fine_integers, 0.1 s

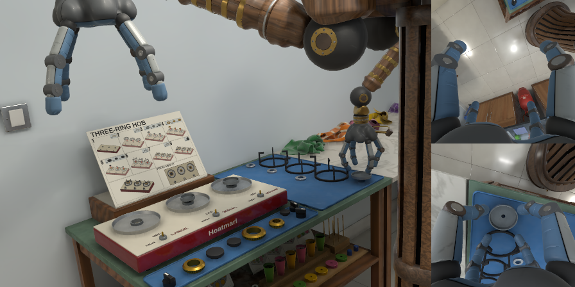R 219 -582 75, 0 0 -100, 78 63 0, 90, tips 0 -55 179, 55 0 179, 0 55 179, -55 0 179. L 359 623 581, 0 0 -100, 0 -100 0, 195, tips 0 110 179, 110 0 179, 0 -110 179, -110 0 179. Base. Camera -171 1145 661, 51 -82 -25, -86 -51 -10
21923,-58199,7544,-13494,-28346,12,8976,0,-5463,17889,5483,39,17900,1,5473,17917,-5461,42,17902,35909,62338,58101,-31416,28,-6,19540,0,10966,17888,10976,-3,17882,-1,-10981,17880,-10982,-3,17879,0,0,0

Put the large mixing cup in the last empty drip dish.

21930,-57958,7547,-13495,-28351,13,8954,0,-5390,17885,5495,39,17894,1,5482,17911,-5470,42,17895,35895,62350,58100,-31421,27,-9,19540,0,10966,17888,10976,-3,17882,-1,-10981,17880,-10982,-2,17879,3,10,2
